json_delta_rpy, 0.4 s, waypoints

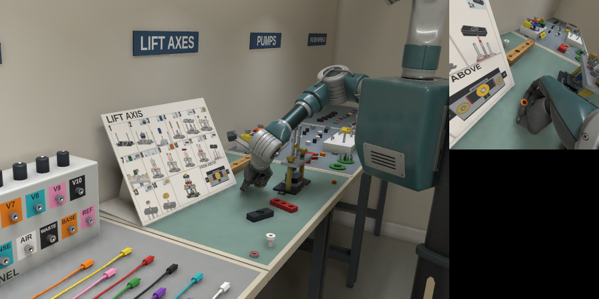R 509 100 7, 27 20 -94, 58 -82 0, 4, tips 17 32 106, 18 59 108, 7 44 67, -10 42 60, -21 40 54. Base. Camera -512 930 504, 78 -57 -27, -58 -81 5

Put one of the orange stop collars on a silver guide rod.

{"arm": {"position": {"x": -36.4, "y": -34.8, "z": 81.3}, "rotation": {"roll": -0.2, "pitch": 0.4, "yaw": -27.8}, "grip": 0.02, "thumb": {"thumb_x": -0.3, "thumb_y": 0.6, "thumb_z": -0.4}, "index": {"index_x": 1.0, "index_y": -3.4, "index_z": -1.5}, "middle": {"middle_x": 0.0, "middle_y": 0.1, "middle_z": -0.3}, "ring": {"ring_x": -0.3, "ring_y": 0.2, "ring_z": -0.5}, "little": {"little_x": 0.5, "little_y": -0.1, "little_z": 0.1}}, "base": {"forward": 0.0, "left": 0.1, "turn_left": 0.0}}
